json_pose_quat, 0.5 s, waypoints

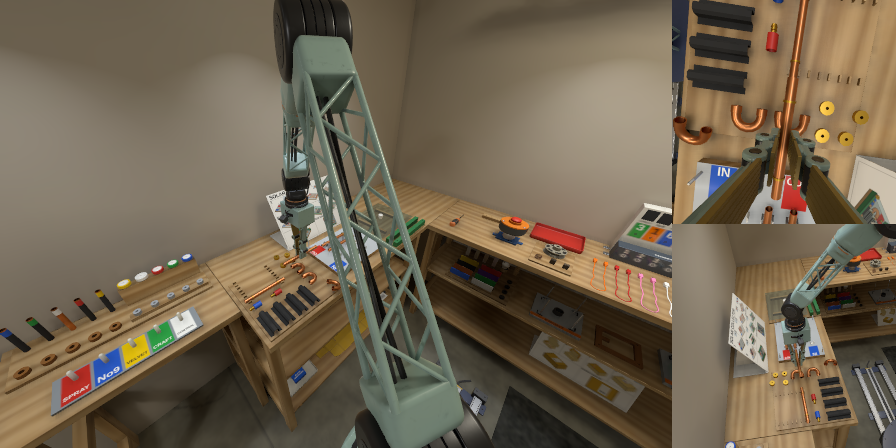R 714 -307 111, 0 2 -100, 100 0 0, 14. Base. Camera 43 147 759, 60 -60 -53, -71 -71 0
{"arm": {"position": [0.714, -0.307, 0.111], "rotation": [0.007, -0.709, -0.706, -0.007], "gripper": 0.014}, "base": [0.000, 0.000, 0.000]}

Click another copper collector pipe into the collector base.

{"arm": {"position": [0.670, -0.493, 0.111], "rotation": [0.002, -0.712, -0.702, -0.003], "gripper": 0.000}}
